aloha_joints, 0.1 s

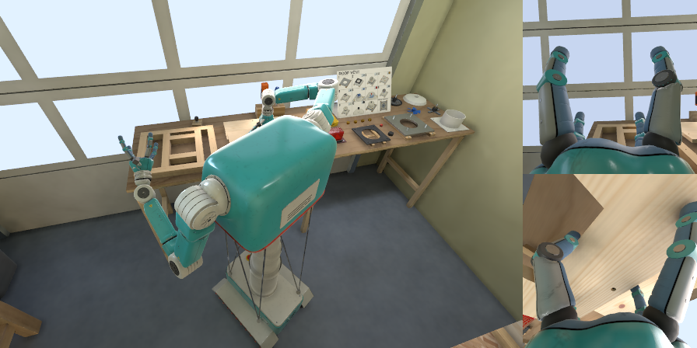R joints 53 82 -61 116 -94 79 -104, 388 -380 99, 0 0 -100, 87 -49 0, 97, tips 0 -57 123, 96 0 109, 0 53 124, -97 0 107. L joints 6 12 2 117 -69 21 -131, 496 239 299, 73 -43 53, -68 -46 57, 126, tips 0 73 123, 73 0 123, 0 -73 123, -73 0 123. Torso joints 491. Base. Camera -385 468 910, 49 -52 -70, -71 -71 3
[0.099, 0.215, 0.043, 2.048, -1.206, 0.361, -2.287, 1.00, 0.000, 0.073, 0.123, 0.073, 0.000, 0.123, 0.000, -0.073, 0.123, -0.073, 0.000, 0.123, 0.929, 1.440, -1.059, 2.032, -1.638, 1.375, -1.819, 0.77, 0.000, -0.057, 0.123, 0.096, 0.000, 0.109, 0.000, 0.053, 0.124, -0.097, 0.000, 0.107, 0.491, 0.000, 0.000, 0.000]

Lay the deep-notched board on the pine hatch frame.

[0.096, 0.214, 0.045, 2.050, -1.204, 0.362, -2.288, 1.00, 0.000, 0.073, 0.123, 0.073, 0.000, 0.123, 0.000, -0.073, 0.123, -0.073, 0.000, 0.123, 0.932, 1.442, -1.056, 2.032, -1.629, 1.379, -1.821, 0.65, 0.000, -0.020, 0.117, 0.091, 0.000, 0.112, 0.000, 0.002, 0.107, -0.091, 0.000, 0.112, 0.492, 0.004, -0.002, 0.038]
